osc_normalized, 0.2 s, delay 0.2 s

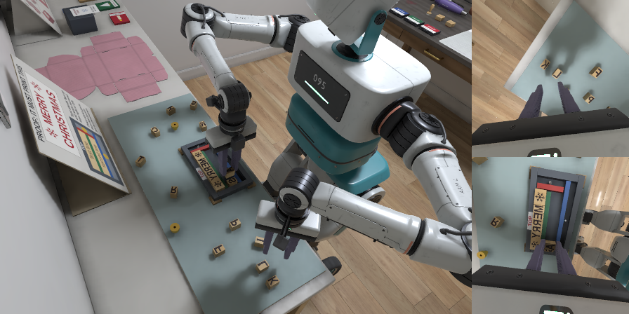R 382 -22 873, 0 0 -100, -100 -5 0, 27. L 393 257 874, 0 0 -100, 76 -65 0, 40. Base. Camera 692 503 1626, -35 -56 -75, -88 47 7

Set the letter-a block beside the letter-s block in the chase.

[0.001, 0.000, -0.055, 0.000, 0.000, 0.000, 0.64, 0.000, 0.000, 0.000, 0.000, 0.000, 0.000, 0.36, 0.000, 0.000, 0.000]
